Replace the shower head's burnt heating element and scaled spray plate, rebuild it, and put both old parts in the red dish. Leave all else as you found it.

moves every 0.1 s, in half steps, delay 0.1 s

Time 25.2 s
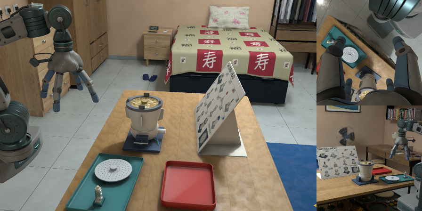C524 R424601493500600500517500599161t500407658i593500658m500593658r407500658e357556474

hold
R500494500
R500480500e500482500
R500464500e500464500
R500452500e500454500
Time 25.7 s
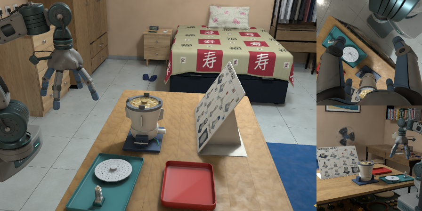C524 R424597493500600500517500599161t500407658i593500658m500593658r407500658e357552474

R500448500e503456501
R500454500e501458502
R500460500e500458500
R500468500e497458499
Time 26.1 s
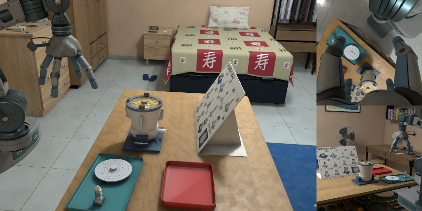C524 R424587493500600500517500599161t500407658i593500658m500593658r407500658e358543474

R500482500e496470497
R500494500
hold
hold
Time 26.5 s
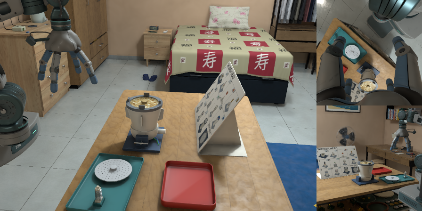C524 R424585493500600500517500599161t500407658i593500658m500593658r407500658e357540474

hold
hold
B506500508
B519500525
B532501543
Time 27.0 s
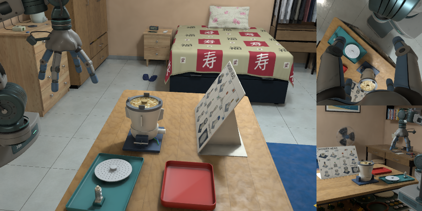C524 R427584495500600500514500599161t500407658i593500658m500593658r407500658e362540474

B539502554
R501500504 B540502554
B534502544
B522501528
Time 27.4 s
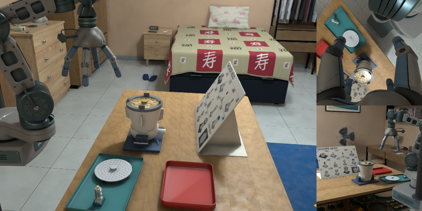C524 R445585510500600500498500600161t500407658i593500658m500593658r407500658e383540478

R497498497 B509500510
hold
hold
hold
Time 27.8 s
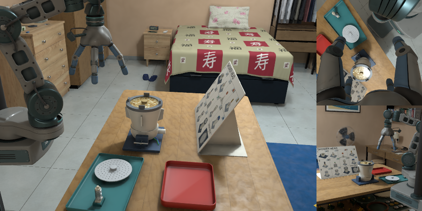C524 R447585511500600500497500600161t500407658i593500658m500593658r407500658e386540479

hold
hold
R502502501500512500500
R507504504500528500500
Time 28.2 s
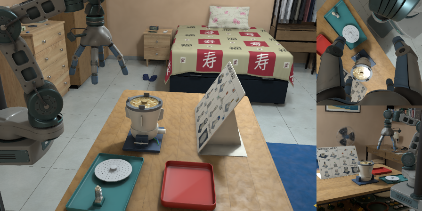C524 R447585511500600500500500600161t500407658i593500658m500593658r407500658e386540479

R512506507500552500500
R515508509500574500500
R522512513500592500500
R527516516500600500500
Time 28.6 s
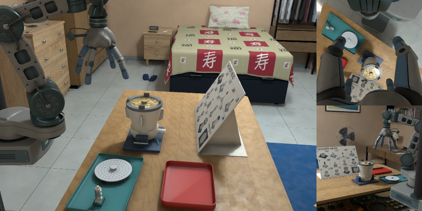C524 R450587513500600500548500588161t500407658i593500658m500593658r407500658e387539483

R531520519500602500500
R536522520500602500500
R541524523500602500500
R544526526500604498500e535492524
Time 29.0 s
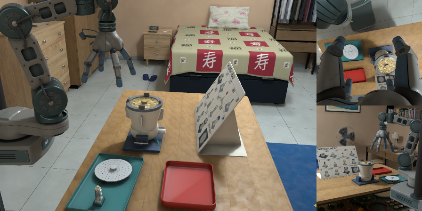C524 R458591517499600500595501531161t500407658i593500658m500593658r407500658e392538491

R544526528500604498500e541492515
R545526526500602498500e540494521
R546526528502602500500e537496534
R546526530502602500500e534496539
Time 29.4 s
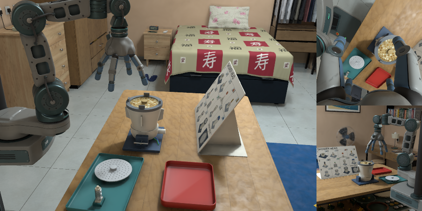C524 R467597523499600500590501456161t500407658i593500658m500593658r407500658e401537497

R545526526501604498500e534498539
R545526526500604498500e536500539
R542526527500600498500
R539524523500594498500
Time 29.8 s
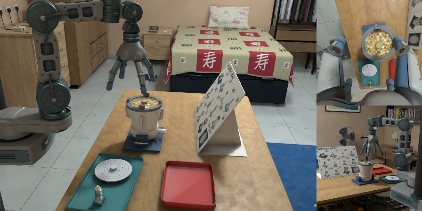C524 R477603529499600500535500406161t500407658i593500658m500593658r407500658e409537505

R533520519500578498500
R529516516502558500500
R522514515502532500500
R519512512500514498500
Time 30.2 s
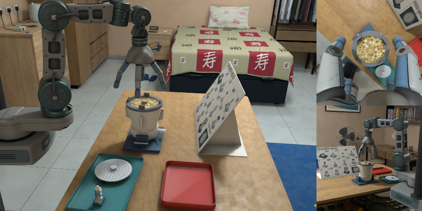C524 R483606533499600500491500400161t500407658i593500658m500593658r407500658e415537511

R515508509
R510504506
hold
R500500500
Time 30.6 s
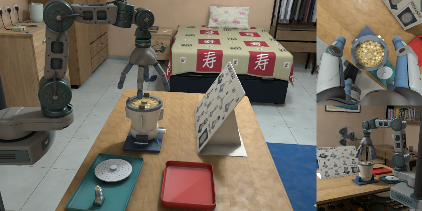C524 R485608534500600500489500401161t500407658i593500658m500593658r407500658e417537512

hold
hold
hold
R502510500t500505500i495500500m500495500r505500500
R504522499
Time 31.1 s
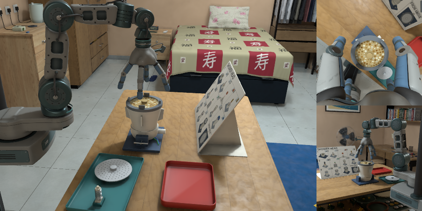C524 R485608534500600500490500401161t500407658i593500658m500593658r407500658e417537512

R504536499t500505500
R501546498t500504500i496500500m500496500r504500500
R500544498502502500500t500508502i488500503m500488503r512500503
R500534500t500501500i498500500m500498500r502500500
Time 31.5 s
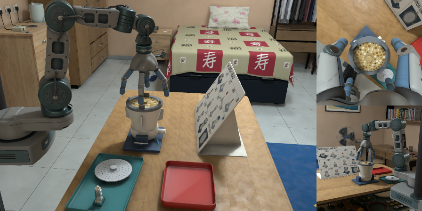C524 R486616534500600500490500401154t500414658i587500658m500587658r413500658e418538512

R500520500500500500500t500508501i488500502m500488502r512500502
R500512500t500498499i503500499m500503499r497500499
Rt500497499i504500498m500504498r496500498
R500502500i507500498m500507498r493500498
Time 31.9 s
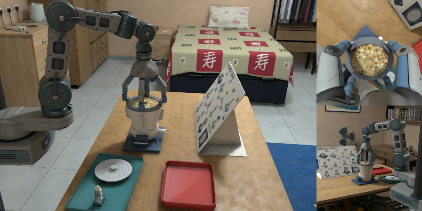C524 R486620534500600500489500401143t500418658i580500659m500580659r420500659e419538512

hold
hold
hold
Rt500511500i489500500m500489500r511500500
hold
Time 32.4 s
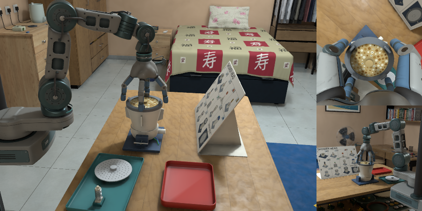C524 R486620534500600500489500401151t500415658i585500658m500585658r415500658e419538512

Rt500511500i489500500m500489500r511500500
Rt500509500i490500500m500490500r510500500
Rt500512501i481500502m500481502r519500502
Rt500527500i459500498m500458498r542500498
Rt500540497i440500490m500440490r560500490
Rt500539496i441500489
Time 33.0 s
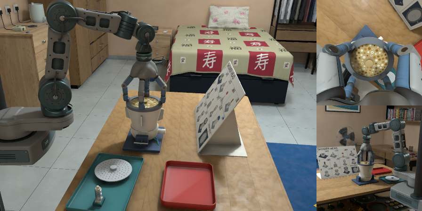C524 R486620534500600500489500401127t500428658i573500658m500573658r427500658e419538512

Rt500539496
Rm500441489
R500498498
R500492498
R500486498
R500482500
R499480502
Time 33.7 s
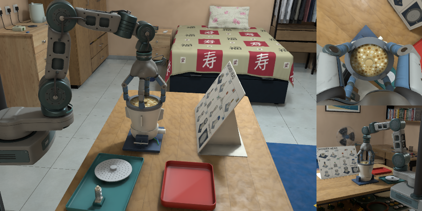C524 R486618534500600500489500401127t500428658i573500658m500573658r427500658e419538512

R499470504
R497460515
R494460534
R490472562
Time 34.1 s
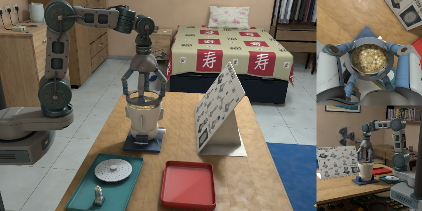C524 R486612536500600500489500401127t500428658i573500658m500573658r427500658e417538513

R487486590
R486496604
R485500607
R484504605
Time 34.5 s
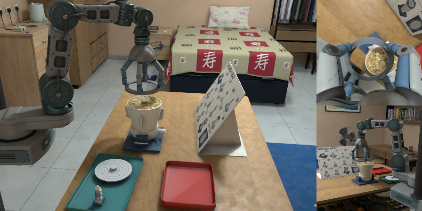C524 R483609555500600500489500401127t500428658i573500658m500573658r427500658e419538523

R482508605
R484522603
R487540598
R487556590
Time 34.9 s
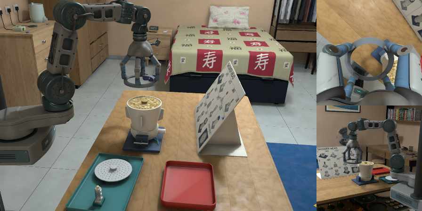C524 R480612577500600500489500401127t500428658i573500658m500573658r427500658e422541536

R487566583
R488570579502498500500
R488572579
R488572579
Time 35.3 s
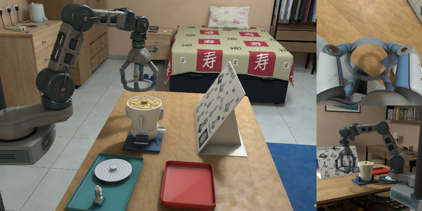C524 R477626594499600500490500401127t500428658i573500658m500573658r427500658e426546548

R488572579
R488572579
R488572579
R489568575
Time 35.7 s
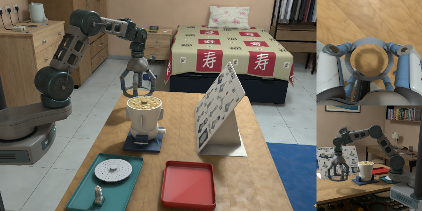C524 R474642611499600500490499401127t500428658i573500658m500573658r427500658e429554563

R491566564
R495556547
R498544527
R501530514
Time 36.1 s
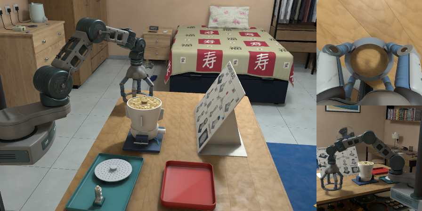C524 R472655624499600500490499401127t500428658i573500658m500573658r427500658e431563572

R499518506
R499508502
R500502500
hold
